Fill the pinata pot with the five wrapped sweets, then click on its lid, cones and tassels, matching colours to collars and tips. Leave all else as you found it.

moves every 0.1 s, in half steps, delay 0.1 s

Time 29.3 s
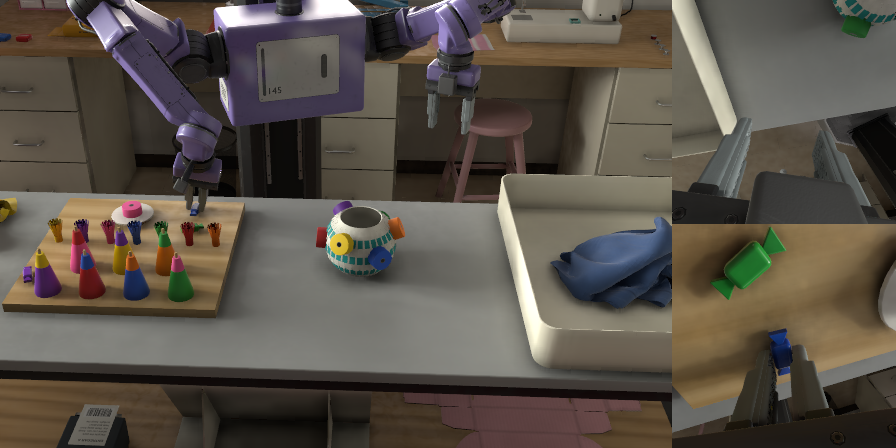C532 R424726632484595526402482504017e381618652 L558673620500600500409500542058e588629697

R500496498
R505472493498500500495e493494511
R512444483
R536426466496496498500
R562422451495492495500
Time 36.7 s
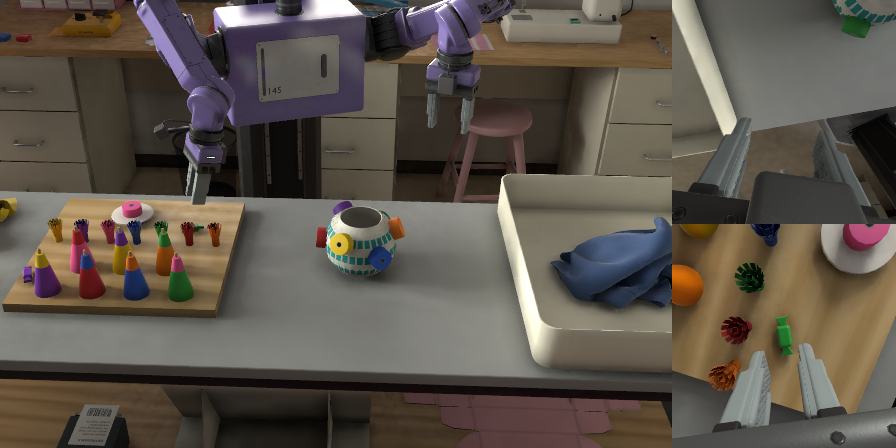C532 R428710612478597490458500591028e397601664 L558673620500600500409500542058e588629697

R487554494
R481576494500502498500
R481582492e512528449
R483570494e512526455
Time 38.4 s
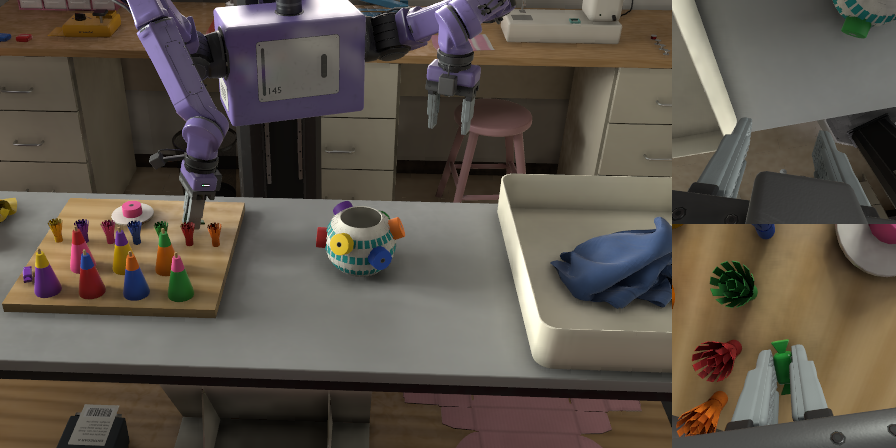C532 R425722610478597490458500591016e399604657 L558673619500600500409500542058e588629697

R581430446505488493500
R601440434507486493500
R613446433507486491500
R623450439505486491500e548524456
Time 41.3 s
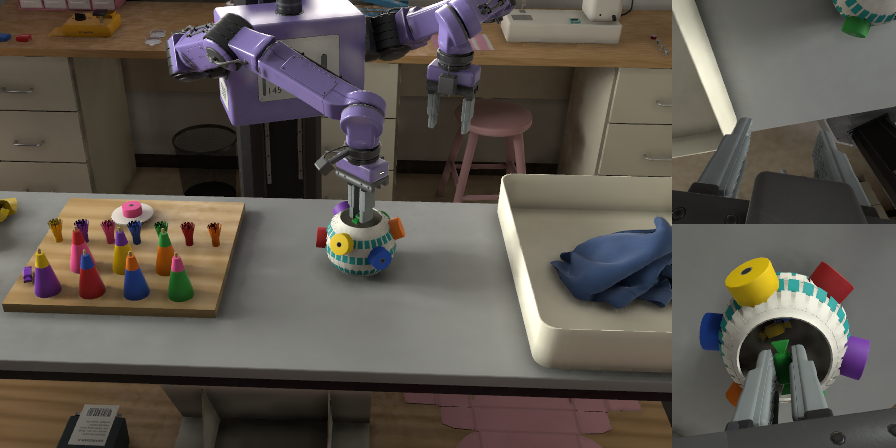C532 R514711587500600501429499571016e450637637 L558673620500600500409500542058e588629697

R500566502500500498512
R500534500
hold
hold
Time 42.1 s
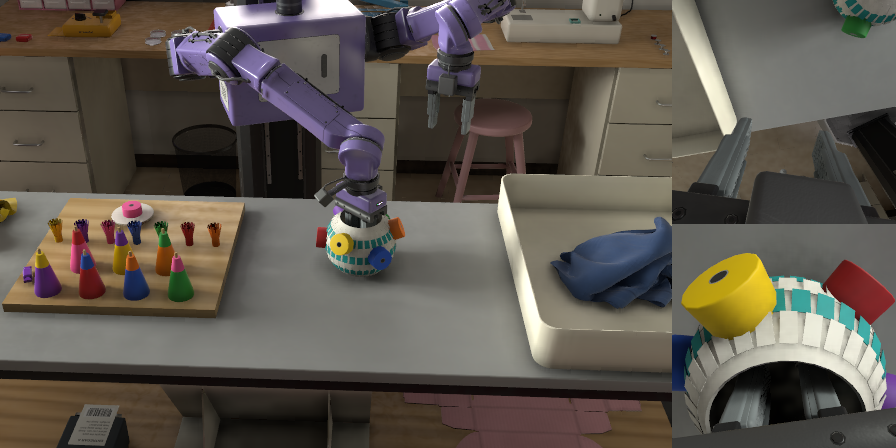C532 R514721587500600501429500571028e450640636 L558673620500600500409500542058e588629697

R496394500500504502500e487458510
R490378503500508504500
R463380503499520506500
R435390506499530508500
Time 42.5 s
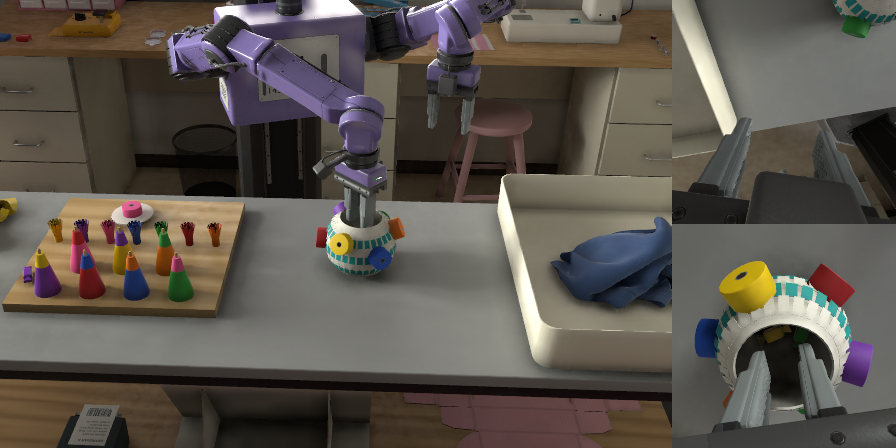C532 R512703587499600500433499574028e447632638 L558673620500600500409500542058e588629697

R403410506499538512500
R382428508499542512500
R370444510500544514500
R366456509500544514500
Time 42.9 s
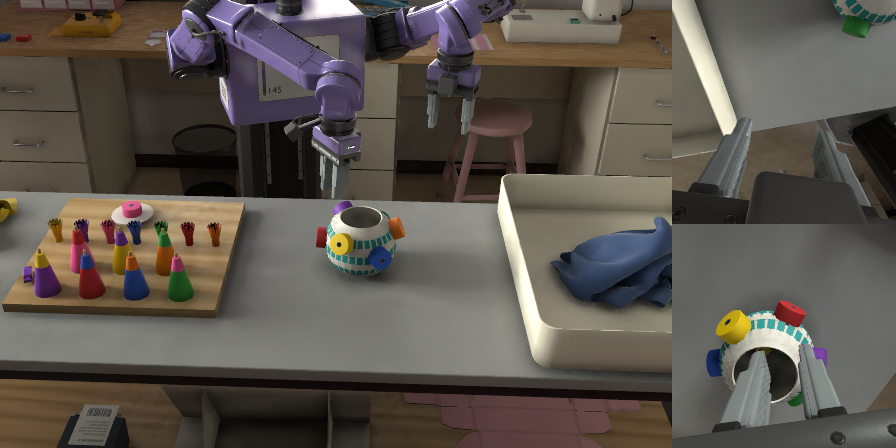C532 R495689588493600500451497587028e436618642 L558673620500600500409500542058e588629697

R362464511500544514500
R360470511500544514500
R357476512500544514500
R355480512500544514500e425464533
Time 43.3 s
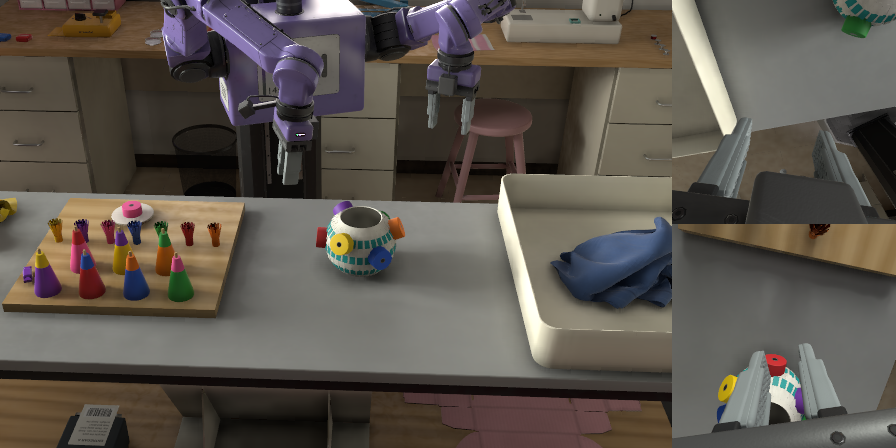C532 R472684590486599502474495597028e424609648 L558673620500600500409500542058e588629697

R356486510500544514500
R356488510500544514500
R358492510500544514500
R357494512500544514500
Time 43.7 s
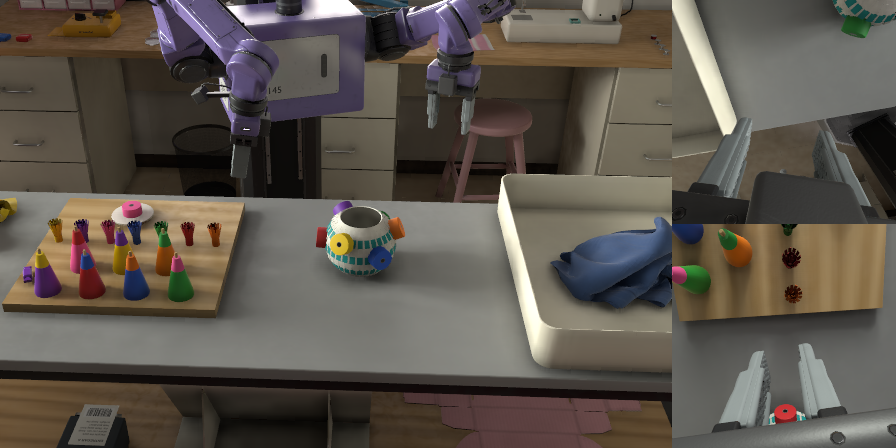C532 R448681591480598506500494600028e412604654 L558673620500600500409500542058e588629697

R357498512500544514500
R355500512500544514500
R355502512500544514500
R355504512498544514500
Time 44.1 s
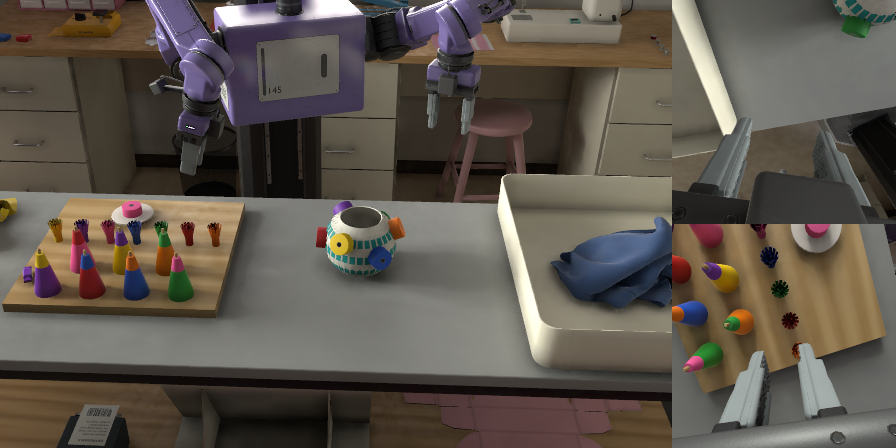C532 R425681593475596511525495597028e405602659 L558673620500600500409500542058e588629697

R362504511498542514500e457498521
R368504512499540512500
R382502509501536512500
R400500508501530510500
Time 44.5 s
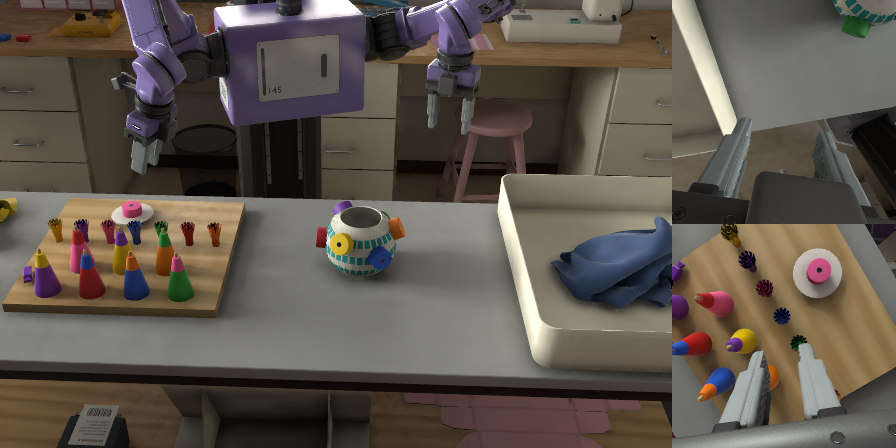C532 R403681595472595516546499589028e398601662 L558673620500600500409500542058e588629697

R435500506501520508500
R465500504
R488500502500504502500
hold
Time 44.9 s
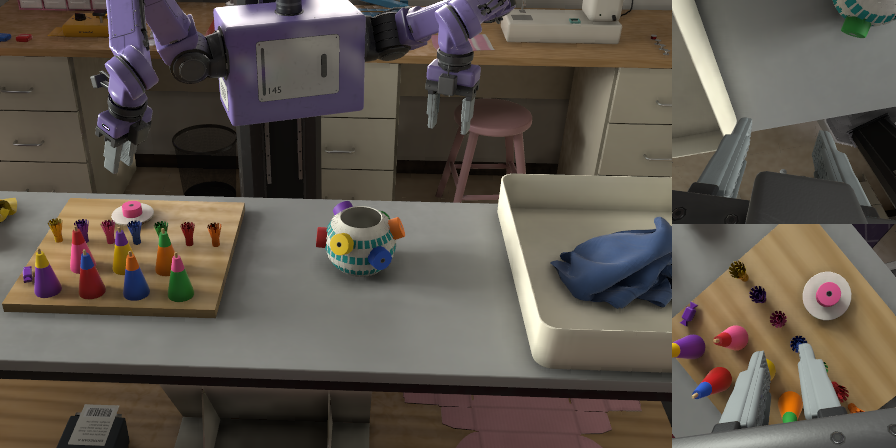C532 R395681596471594519554500584028e397602663 L558673620500600500409500542058e588629697

hold
hold
R470502482494512497500
R440506464491522493500
R408514446485534488500
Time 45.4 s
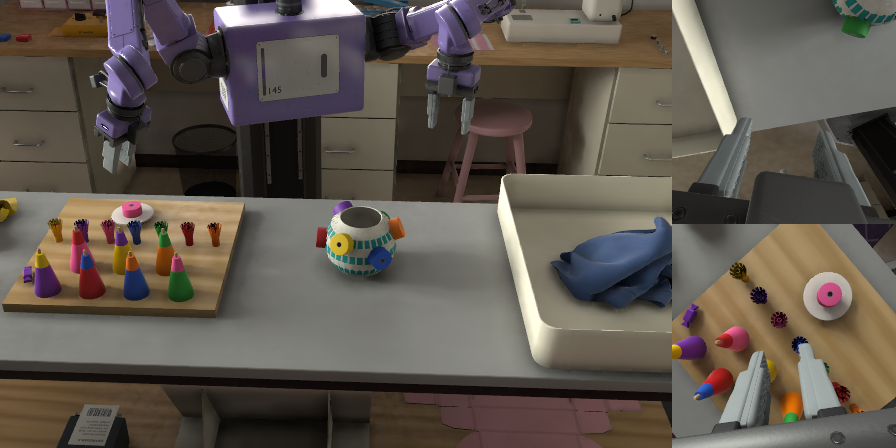C532 R393681594472594518557501582028e395603662 L558673620500600500409500542058e588629697

R391522436484538486500
R383538433482542486500e442554461
R383550433481544488500e443562459
R387564434479546487500
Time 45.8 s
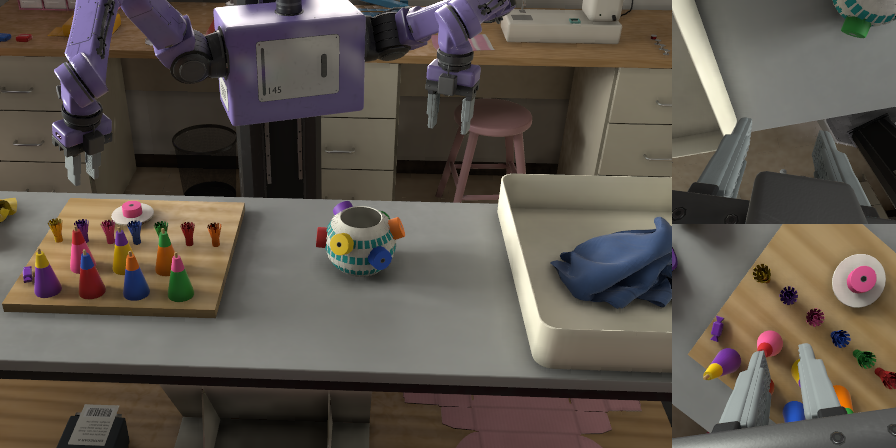C532 R376685584484598515573502568028e386611656 L558673620500600500409500542058e588629697

R391574436479546487500
R399582439480544485500
R408586446481542488500
R429588457483536490500
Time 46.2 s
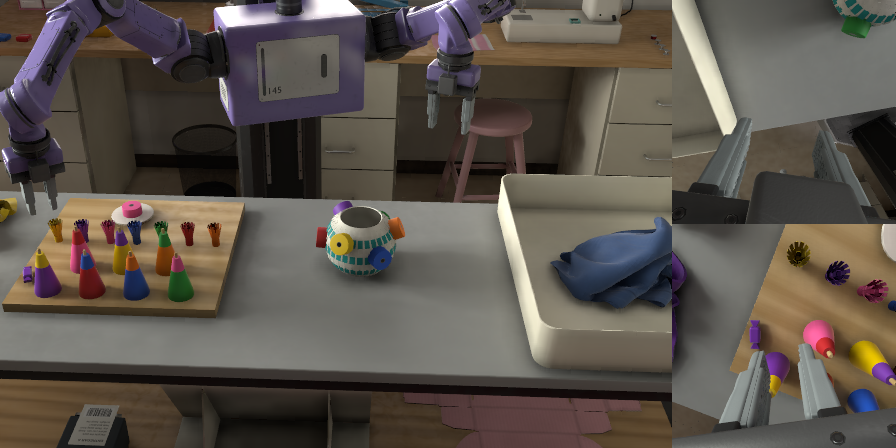C532 R358697574495600507588501547028e379624648 L558673620500600500409500542058e588629697

R451582470485528492500
R472558482
R487530492494508497500
hold
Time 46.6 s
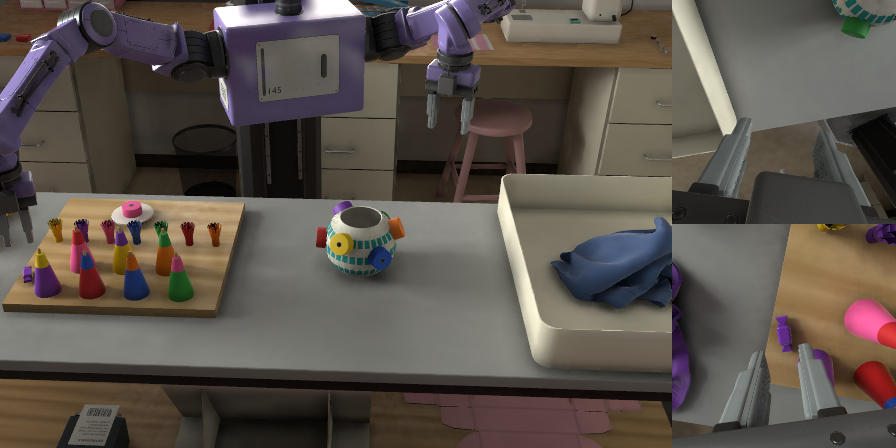C532 R350709569500600501594500533028e376631645 L558673619500600500409500542058e588629697

hold
hold
R508528499
R512554498
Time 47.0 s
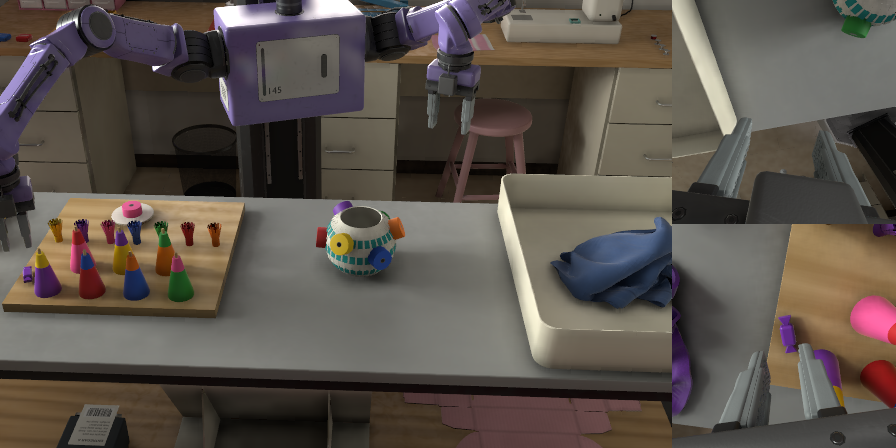C532 R350711569500600500595500532028e375632645 L558673620500600500409500542058e588629697

R510578499
R504584499
R500572500
R500554502
